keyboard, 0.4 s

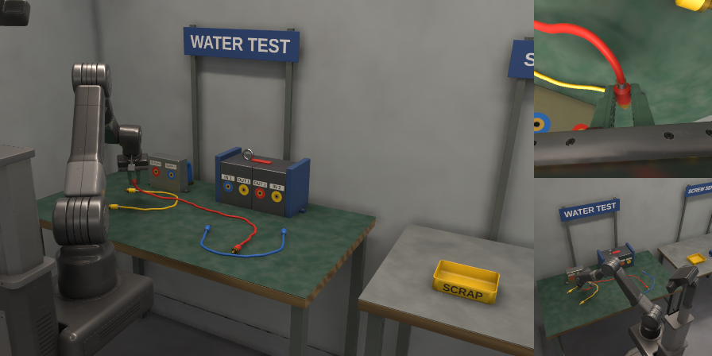R -501 629 1815, -11 91 40, -96 1 -27, 17. Base. Camera 712, 1 32 95, 100 -2 0

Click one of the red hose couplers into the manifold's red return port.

> d6 r1 w43 e27 x17
